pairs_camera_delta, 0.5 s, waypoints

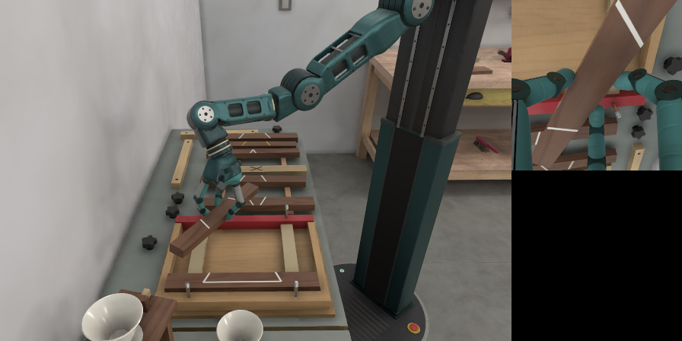R -98 99 986, -15 87 46, -87 -34 35, 44, tips 0 -35 152, 24 14 151, -25 14 151. Base. Camera 739, -1 -86 -52

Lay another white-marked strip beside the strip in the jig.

position x=+40 y=+47 z=-26 rotation rx=-0.1 ry=+35.0 rz=+11.8 grip=-15 thumb thumb_x=+0 thumb_y=+18 thumb_z=-6 index index_x=-8 index_y=-14 index_z=-5 middle middle_x=+8 middle_y=-14 middle_z=-5 | base forward=+0 left=+0 turn_left=+0.0
